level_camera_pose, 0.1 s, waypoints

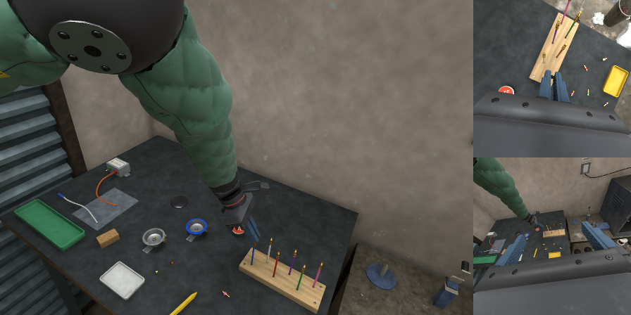R -16 167 31, 44 34 83, 89 -5 -45, 110. L 82 581 507, 48 87 -15, -31 0 -95, 7. Camera 727, 3 54 84, 100 -6 0
R496542258544534583589495455110 L521645377548587485469500405007

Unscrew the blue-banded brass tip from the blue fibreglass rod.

L520645377547587484467500405017
